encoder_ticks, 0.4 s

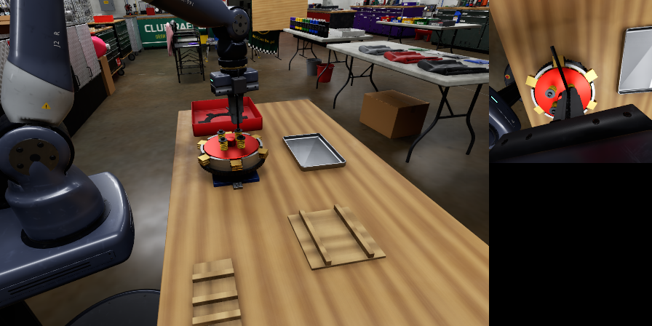R joints -8 27 89 0 63 -75, 488 61 961, 1 0 -100, 99 -12 1, 4. Torso joints 467. Base. Camera 199 -563 1228, 38 77 -51, 89 -46 -4
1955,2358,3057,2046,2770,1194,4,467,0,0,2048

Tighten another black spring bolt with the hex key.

1959,2363,3053,2050,2771,1439,0,467,0,0,2048
